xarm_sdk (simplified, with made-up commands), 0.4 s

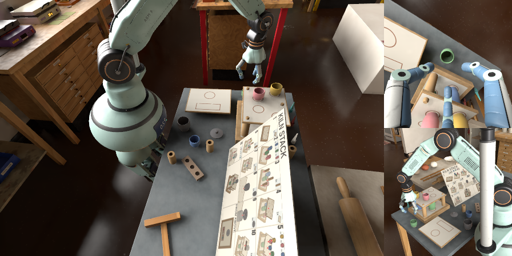R 472 259 133, 0 -1 -100, 100 -1 0, 62, tips 0 -39 147, 34 20 147, -33 19 147. Base. Camera 386 -554 705, -18 62 -76, 98 18 -9
arm.set_servo_cartesian([471.5, 259.2, 132.9, -179.7, 0.4, 89.5])
arm.set_gripper_position(369)
arm.move_thumb(0.0, -39.0, 146.6)
arm.move_index(33.6, 19.7, 147.0)
arm.move_middle(-33.5, 19.3, 146.6)
base.move(0.0, 0.0, 0.0)

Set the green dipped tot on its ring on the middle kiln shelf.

arm.set_servo_cartesian([464.2, 267.5, 82.5, -179.7, 0.1, 89.6])
arm.set_gripper_position(367)
arm.move_thumb(0.0, -39.1, 146.6)
arm.move_index(33.6, 19.8, 146.9)
arm.move_middle(-33.5, 19.4, 146.5)
base.move(-0.2, 0.0, 0.0)
